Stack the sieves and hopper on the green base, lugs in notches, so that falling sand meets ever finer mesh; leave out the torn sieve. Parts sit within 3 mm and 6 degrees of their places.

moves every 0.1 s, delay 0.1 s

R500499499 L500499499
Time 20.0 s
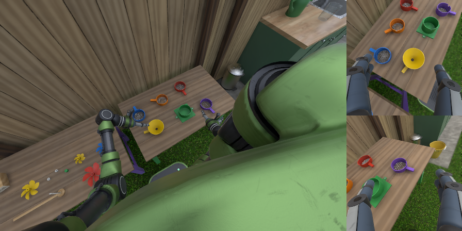C564 R570714355525559577592510463126t500425646i512574647m488574647e520647247 L440699341530580552583506444126t500575645i512426647m488426647e437650240

B501498500
B503493501
B506485503
R502501501 B508477505
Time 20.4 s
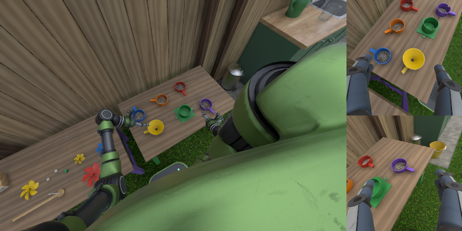C564 R570713355525559577592509463126t500425646i512574647m488574647e521647248 L441699342530580552583505444126t500575645i512426647m488426647e438650242

B511469506
L504500502 B514462507
B517455508
B519450510
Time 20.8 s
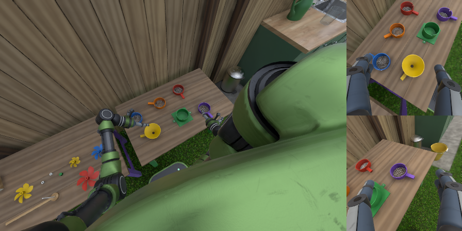C564 R570713355525559577592510463126t500425646i512574647m488574647e520647248 L441699342530580552583506444126t500575645i512426647m488426647e437650241

B521445511
B523441512
B525437512
B526433513
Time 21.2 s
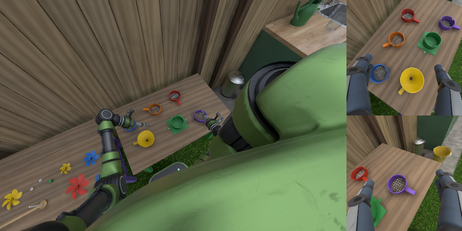C564 R570713355525559577592510463126t500425646i512574647m488574647e520647247 L440699342530580552583505444126t500575645i512426647m488426647e437650241

B526431513
B526430513
B527430513
B527430514
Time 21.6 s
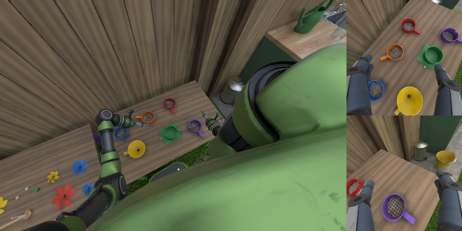C564 R570714355525560576592510463126t500425646i512574647m488574647e519647247 L440699341530580552583506444126t500575645i512426647m488426647e437650240

B526431514
B525434513
B524437512
B523441511
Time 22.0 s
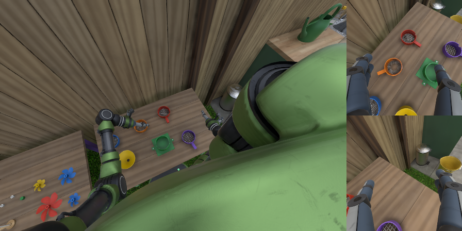C564 R569714355525560576592510463126t500425646i512574647m488574647e519647246 L440699341530580552583506444126t500575645i512426647m488426647e437649240

B521446510
B519451509
B516457508
B514464507
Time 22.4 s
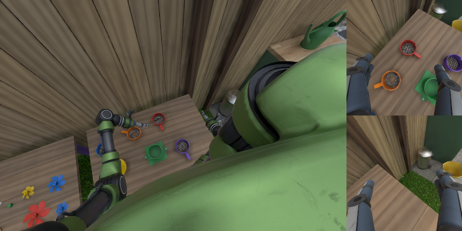C564 R569714354525560576592510463126t500425646i512574647m488574647e519647246 L440699341530580552583506444126t500575645i512426647m488426647e436650239

B511471506
B508478504
B505486503
B502494501
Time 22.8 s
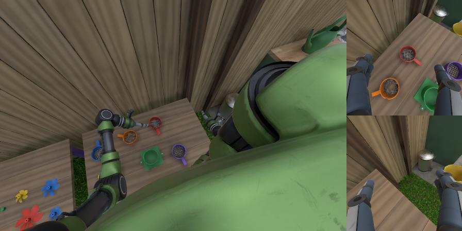C564 R569714354525560576592510463126t500425646i512574647m488574647e519647245 L440699340530580552583506444126t500575645i512426647m488426647e436650239

hold
hold
hold
hold
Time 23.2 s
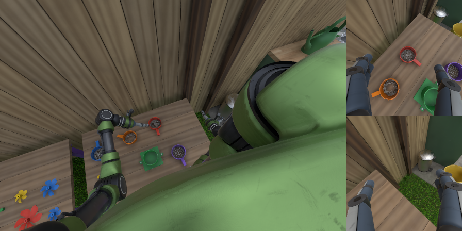C564 R570713355525559577592510463126t500425646i512574647m488574647e520647247 L441699341530580552583505444126t500575645i512426647m488426647e438650241

hold
hold
R501503499e500504500 L501503499e500504500
R500509498e500510500 L500509498e500510500
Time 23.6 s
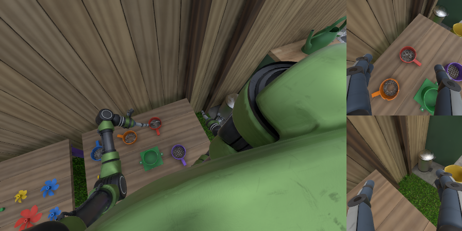C564 R570714355525560576592510463126t500425646i512574647m488574647e519647246 L440699341530580552583505444126t500575645i512426647m488426647e437649240

R500519498e500519500 L500519498e500518500
R500528499e501525501 L500528499e500524501
R500534499e502529502 L500534499e500528501
R500532500e501530501 L500532500e500529501
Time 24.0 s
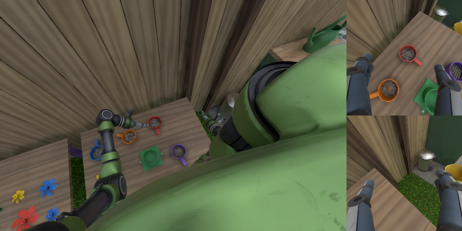C564 R570715355525559577592510463126t500425646i512574647m488574647e520647247 L440701341530580552583505444126t500575645i512426647m488426647e437650241

R500531499e501530500 L500531499e500529500
R500528499e500529500 L500528499e500529500
R500528499e500529500 L500527498e500529500
R500528499e500529500 L500527499e500529500
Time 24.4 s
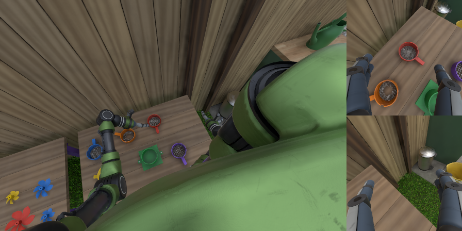C564 R570715355525559577592510463126t500425646i512574647m488574647e520647247 L440701341530580552583506444126t500575645i512426647m488426647e437650240

R501528499e500529500 L501528499e500529500
R501525499e499529499 L501525499e500529500
R501519499e498525498 L501519499e500526500
hold
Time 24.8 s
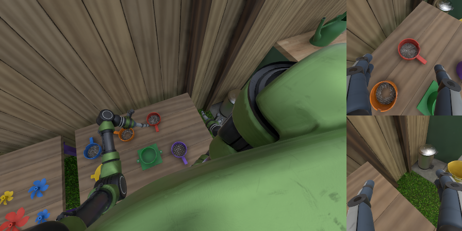C564 R570715355525560576592510463126t500425646i512574647m488574647e520647247 L440700341530580552583505444126t500575645i512426647m488426647e437650240

hold
hold
R500500499
hold
hold
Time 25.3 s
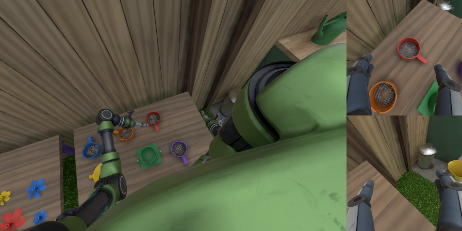C564 R570713355525559576592510463126t500425646i512574647m488574647e520647247 L440699341530580552583505444126t500575645i512426647m488426647e437650240

L503503503499497500500
L507507506498493501500
L511510509497488501500
L514512511496483501500
L515513512495479501500
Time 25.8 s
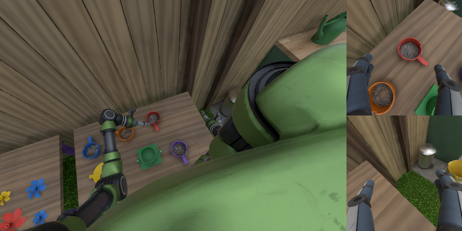C564 R570713355525559576592510463126t500425646i512574647m488574647e520647247 L443702344524582552588505453126t500575645i512426647m488426647e438650240

L516513513495477501500
L516514513494476501500
L516514513494476501500
L516514513494476500500
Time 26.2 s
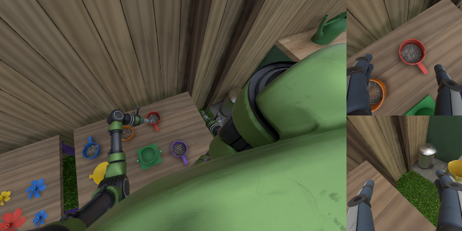C564 R570713355525559576592510463126t500425646i512574647m488574647e520647247 L447707348510586551597504476126t500575645i512426647m488426647e441650240

L516514514495476500500
L516514514495476499500
L516514514495476499500
L516514514495476498500
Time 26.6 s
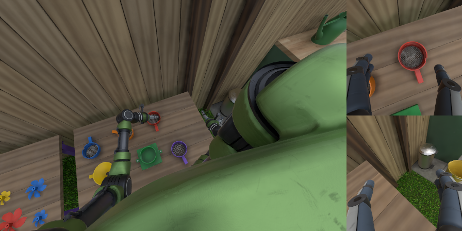C564 R570714355525560576592510463126t500425646i512574647m488574647e520647247 L452711353497589546600502502126t500575645i512426647m488426647e443650241

L515514514495476498500
L515513514495477498500
L514513513495478497500
L514512512496482497500
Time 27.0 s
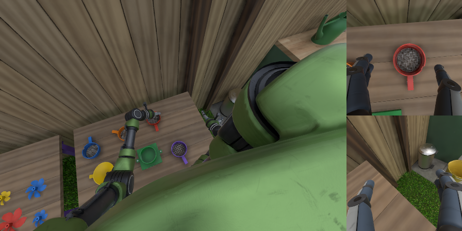C564 R570714355525560576592510463126t500425646i512574647m488574647e520647247 L456716357488591539596501527126t500575645i512426647m488426647e445648246

L512511511497486498500
L508508507498491499500
hold
hold
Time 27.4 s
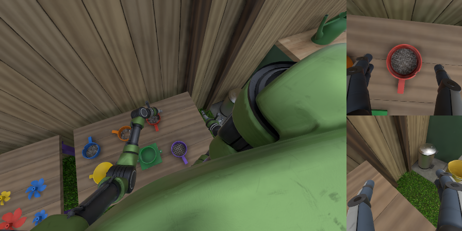C564 R570714355525560576592510463126t500425646i512574647m488574647e519647247 L459719360485593534592500539126t500575645i512426647m488426647e447647250

hold
L500499499
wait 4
L500498498
hold
hold
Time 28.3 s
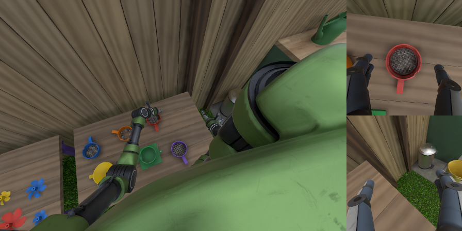C564 R570714355525560576592510463126t500425646i512574647m488574647e519647247 L459719360485593534592500539126t500575645i512426647m488426647e447647250

hold
hold
L500508499
L499517499501500500500
L499527500
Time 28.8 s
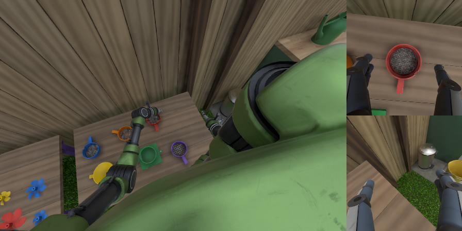C564 R570714355525560576592510463126t500425646i512574647m488574647e519647247 L459720360485593534592500539126t500575645i512426647m488426647e447647251

L499533500
L500533500
L500530499
L500524499
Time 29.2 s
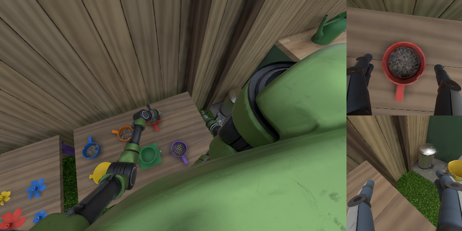C564 R570714355525560576592510463126t500425646i512574647m488574647e519647247 L459730360485593535592500539126t500575645i512426647m488426647e447645255

L500520499
L500513499
hold
hold
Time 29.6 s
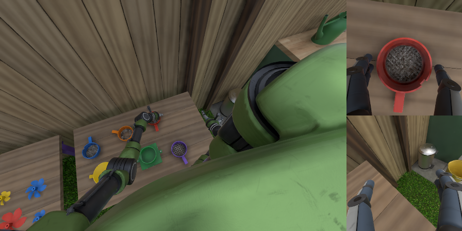C564 R570714355525560576592510463126t500425646i512574647m488574647e519647247 L459736360485593535592500539126t500575645i512426647m488426647e447643258

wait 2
Lt500496500i500504500m500504500
Lt500488500i500512500m500512500
Lt500488500i500512500m500512500
Lt500489500i500511500m500511500
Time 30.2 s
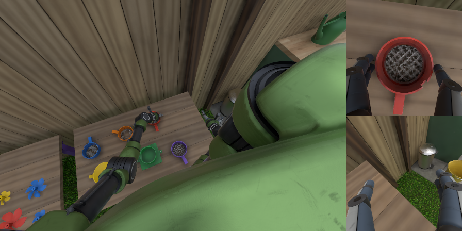C564 R570714355525560576592510463126t500425646i512574647m488574647e519647247 L459736360485593535592500539117t500568646i512434647m488434647e447643258

Lt500489500i500511500m500511500
Lt500499501i500501501m500501501
Lt500495502i500503501m500503501
Lt500491503i500505502m500505502
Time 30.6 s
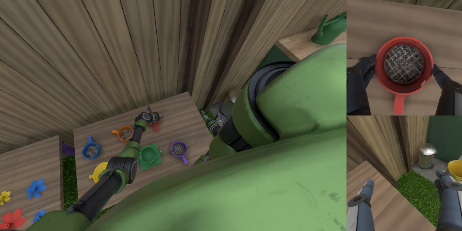C564 R570714355525560576592510463126t500425646i512574647m488574647e519647247 L459736360485593535592500539109t500564645i512438647m488438647e447643258

L500498498
L500490497t500491501i500508501m500507501
L499482493500501500500t500492501m500508501
L499474482500505500500
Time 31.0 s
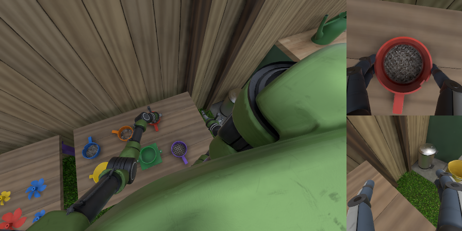C564 R570714355525560576592510463126t500425646i512574647m488574647e519647247 L459735360485593535592500539108t500562646i512438647m488438647e447644256

L498471469500510500500
L497472456500516500500
L496475450500521500500
L495478447500524500500
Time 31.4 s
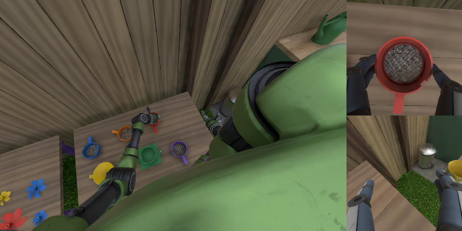C564 R570714355525559576592510463126t500425646i512574647m488574647e519647247 L459727351489593536596500529107t500563646i512438647m488438647e445650241

L496481446500525500500
L496483446500526500500
L497484445500526500500
L496485445499526500500
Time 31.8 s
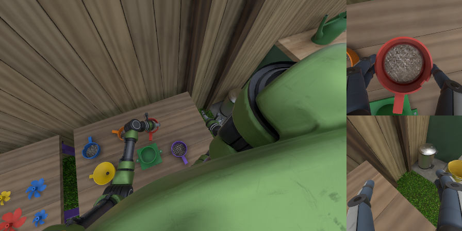C564 R570714355525559577592510463126t500425646i512574647m488574647e520647247 L458721335499592538600500502107t500563646i512438647m488438647e445652227

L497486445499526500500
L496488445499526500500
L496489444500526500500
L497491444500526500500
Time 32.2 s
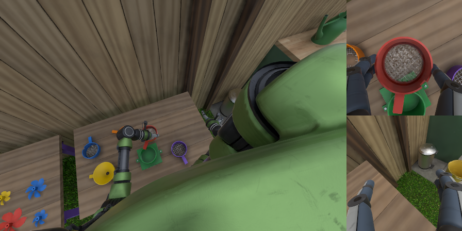C564 R570714355525559577592510463126t500425646i512574647m488574647e520647247 L457717318510593537597500474107t500563646i512438647m488438647e445653216

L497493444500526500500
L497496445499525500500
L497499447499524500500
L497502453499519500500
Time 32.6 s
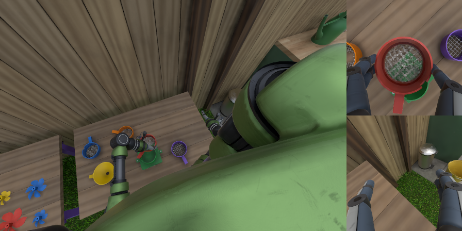C564 R570714355525559577592510463126t500425646i512574647m488574647e520647247 L456715300519592533586500449107t500563646i512438647m488438647e447652206

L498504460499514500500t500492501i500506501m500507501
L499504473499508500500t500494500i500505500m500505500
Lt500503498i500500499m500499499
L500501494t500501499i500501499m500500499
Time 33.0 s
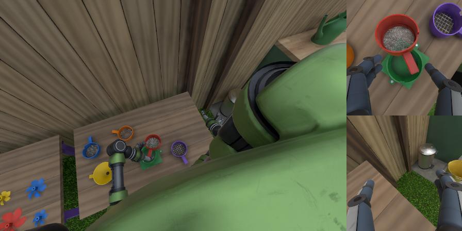C564 R570713355525559577592510463126t500425646i512574647m488574647e520647247 L455716289524593529577500436088t500552647i512447648m488447648e449651201

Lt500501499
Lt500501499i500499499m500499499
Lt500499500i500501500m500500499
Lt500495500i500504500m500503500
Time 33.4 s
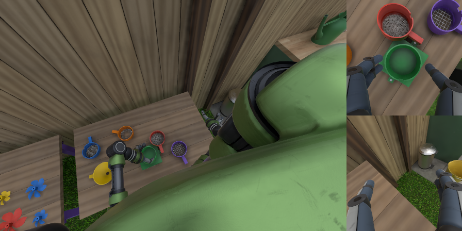C564 R570714355525559577592510463126t500425646i512574647m488574647e520647247 L455716288524593529577500436091t500555646i512447647m488446647e449651200

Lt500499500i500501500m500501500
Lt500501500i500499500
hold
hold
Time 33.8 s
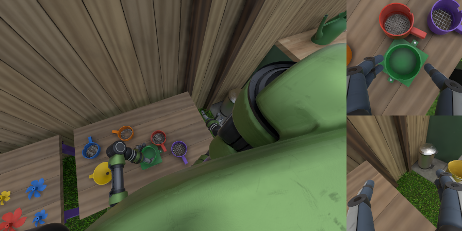C564 R570714355525559577592510463126t500425646i512574647m488574647e520647247 L455716288524593528577500436089t500553646i512448647m488447647e449651201

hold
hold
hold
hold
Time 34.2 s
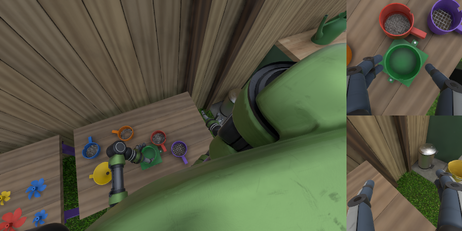C564 R570714355525559577592510463126t500425646i512574647m488574647e520647247 L455716288524593528577500436090t500554646i512447647m488447647e449651201

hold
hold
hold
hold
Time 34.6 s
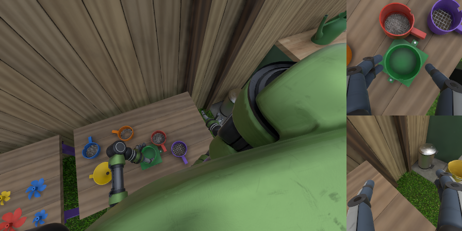C564 R570714355525559577592510463126t500425646i512574647m488574647e520647247 L455716288524593528577500436090t500554646i512447647m488447647e449651201

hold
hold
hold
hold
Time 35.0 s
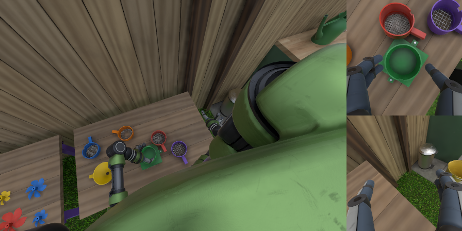C564 R570714355525559577592510463126t500425646i512574647m488574647e520647247 L455716288524593528577500436090t500554646i512447647m488447647e449651201

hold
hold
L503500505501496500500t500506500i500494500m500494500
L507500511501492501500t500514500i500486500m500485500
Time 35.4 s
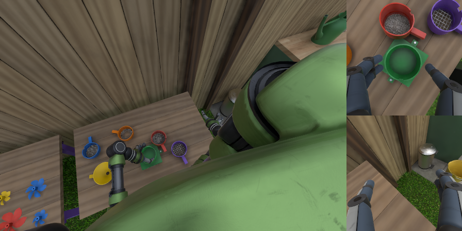C564 R570714355525559577592510463126t500425646i512574647m488574647e520647247 L455716288524593529577500436090t500554646i512447647m488447647e449651201

L510501516501486501500t500520500i500480500m500485501
L512501519501481502500m500488500
L512501521501477502500m500491499
L513501522501475502500
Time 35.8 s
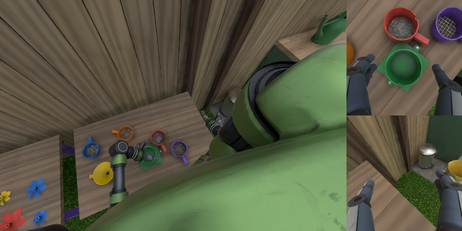C564 R570714355525559577592510463126t500425646i512574647m488574647e520647247 L458716293518593532585501448126t500574646i512427647m488431647e448651200

L513501522502474502500
L514501523502473502500
L514501523502473502500m500499500
L514501523501473502500
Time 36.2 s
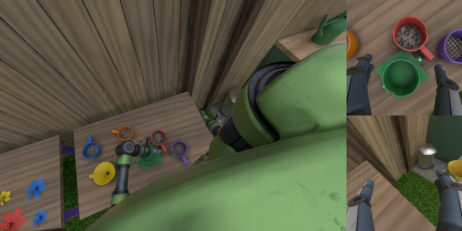C564 R570714355525559577592510463126t500425646i512574647m488574647e520647247 L462717300506593537596504474126t500575646i512426647m488426646e446651199

L514501523501474502500
L514501523501474502500
L514501523501474502500
L514501523500474502500
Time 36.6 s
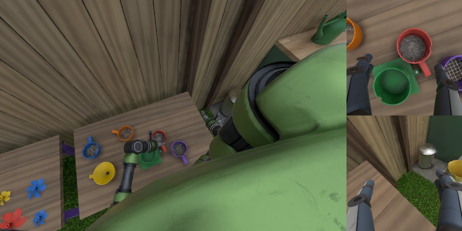C564 R570714355525559577592510463126t500425646i512574647m488574647e520647247 L465717308492593537600507502126t500575646i512426647m488426646e443652202

L513501523500474502500
L513501522500475502500
L513500521500479502500
L512500519500483501500
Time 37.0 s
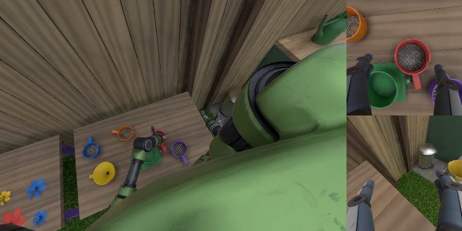C564 R570714355525559577592510463126t500425646i512574647m488574647e520647247 L469718315480592533595510530126t500575646i512426647m488426646e443653209

L508500513
hold
L502500502500498500500
hold
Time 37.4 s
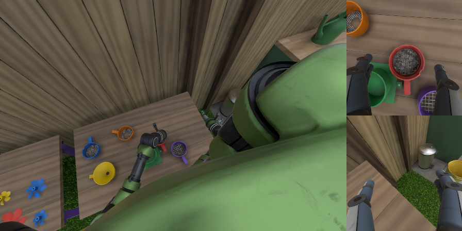C564 R570714355525560576592510463126t500425646i512574647m488574647e519647247 L471718319476592530591510541126t500575646i512426647m488426646e444653213

hold
hold
L500508499499500502500
L500517500497500504500
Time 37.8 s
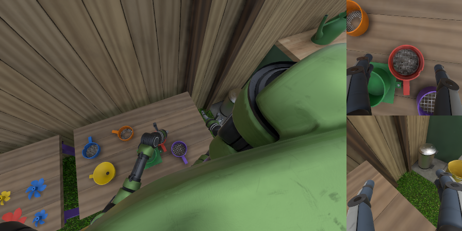C564 R570714355525559577592510463126t500425646i512574647m488574647e520647247 L472718319475592530591511541126t500575646i512426647m488426646e444653214

L501528500496500506500
L501533500496500505500
L501534500
L500530500
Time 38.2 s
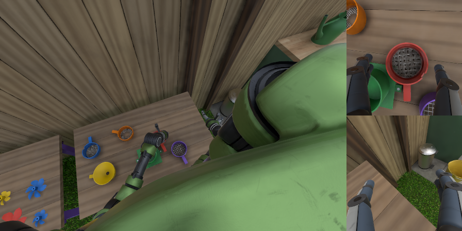C564 R570714355525560576592510463126t500425646i512574647m488574647e519647247 L472728319470592526590517541126t500575646i512426647m488426646e445653218

L500525499
L500520499
L500513499
hold
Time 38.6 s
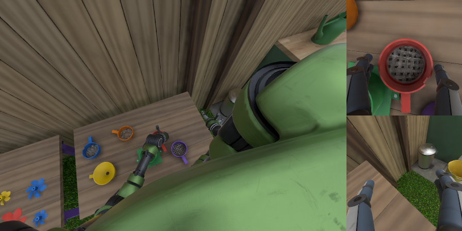C564 R570714355525559576592510463126t500425646i512574647m488574647e520647247 L472735319470592526590518540126t500575646i512426647m488426646e446653221

L500502499
hold
hold
Lt500491500i500509500m500509501
Lt500488500i500512500m500513501
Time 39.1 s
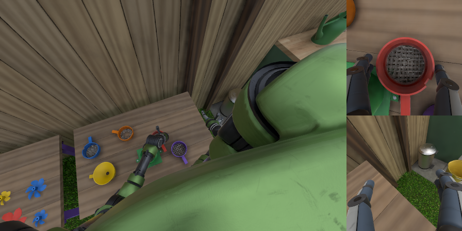C564 R570714355525559576592510463126t500425646i512574647m488574647e519647247 L472736319470592526590518540126t500574646i512428647m488427647e446653221

Lm500512500
Lt500491499i500510499m500510499
Lt500500499i500498500
Lt500498501i500501501m500500501
